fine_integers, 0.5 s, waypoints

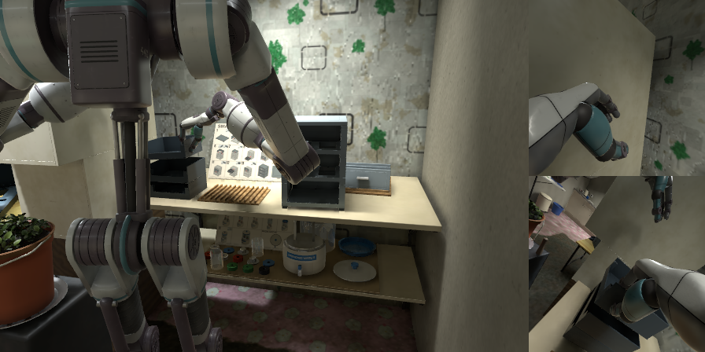R 636 57 972, 20 25 -95, 17 94 29, 0, tips 22 49 153, 31 67 155, 6 69 155. L 657 298 1216, 79 -11 -60, -47 -73 -49, 56, tips 22 -20 153, 30 -96 155, 6 -96 154. Base. Camera -828 -343 1253, 96 6 -27, 5 -100 -3
63597,5657,97206,2890,29274,4081,0,2188,4922,15303,3112,6663,15469,636,6854,15516,65651,29801,121641,-24156,10192,-12576,5590,2155,-1989,15333,3009,-9633,15477,557,-9605,15407,0,0,0

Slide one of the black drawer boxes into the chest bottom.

52714,-2334,100321,2736,29281,4242,20,2438,7191,14388,2920,5210,14827,663,6023,15118,65586,29758,121665,-24152,10188,-12570,5598,2178,-1977,15353,3007,-9633,15476,544,-9595,15486,-6,3,0
